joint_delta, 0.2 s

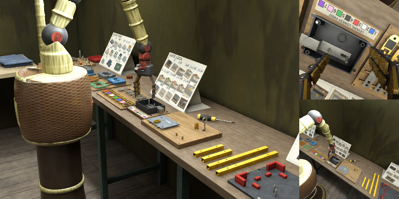R joints -8 26 35 100 -2 19 -35, 519 65 93, 0 -1 -100, -70 72 -1, 93. Torso joints 410. Base. Camera -19 -1983 801, 25 91 -33, 96 -27 -1

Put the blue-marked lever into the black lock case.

R432484513524514479385502 B500500500
